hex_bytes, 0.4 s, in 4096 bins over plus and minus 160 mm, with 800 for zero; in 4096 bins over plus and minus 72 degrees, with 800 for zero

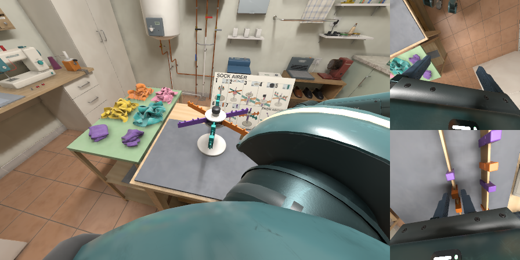R 379 468 364, 0 100 0, 20 0 98, 29. L -409 37 31, 0 100 0, -74 0 -67, 110. Base. Head -42 44. Camera 543, 0 69 72, 100 0 0

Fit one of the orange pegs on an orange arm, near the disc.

7FD7FD87B800800800BC7800800800800800800000800800800800800
